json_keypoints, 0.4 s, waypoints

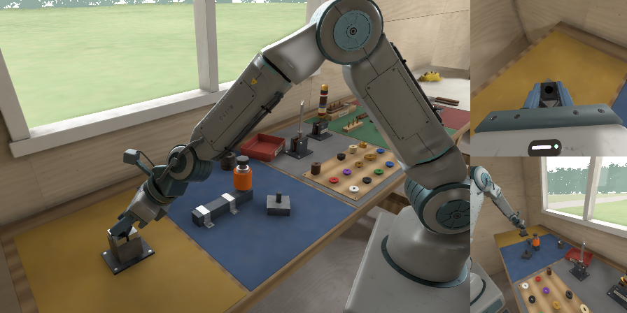R 630 328 942, 65 36 -67, 48 -88 -1, 33. Base. Camera 127 644 1381, 48 -74 -46, -84 -53 -2
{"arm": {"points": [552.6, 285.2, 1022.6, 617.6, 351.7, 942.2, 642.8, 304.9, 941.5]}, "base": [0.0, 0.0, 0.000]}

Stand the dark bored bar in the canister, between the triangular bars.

{"arm": {"points": [552.6, 285.3, 1019.3, 625.3, 337.6, 938.8, 635.2, 319.3, 938.5]}}
